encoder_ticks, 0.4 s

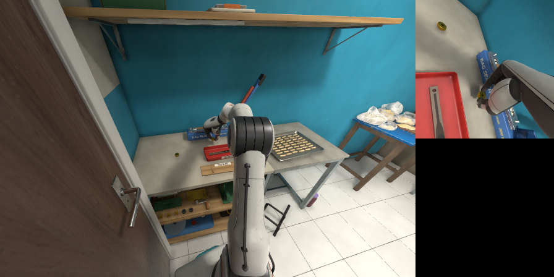R joints 26 28 84 25 48 -99, 736 -230 850, 15 -22 -96, 85 53 1, 9, tips 22 44 176, 23 85 178, 9 63 90, -14 58 81, -30 59 73. Torso joints 341. Camera 22 121 1423, 74 -32 -59, -40 -92 0
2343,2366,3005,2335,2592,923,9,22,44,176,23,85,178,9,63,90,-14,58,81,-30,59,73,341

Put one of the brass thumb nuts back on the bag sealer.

2341,2387,2895,2183,2595,1182,0,24,63,171,26,67,172,9,63,89,-15,61,79,-30,58,73,341
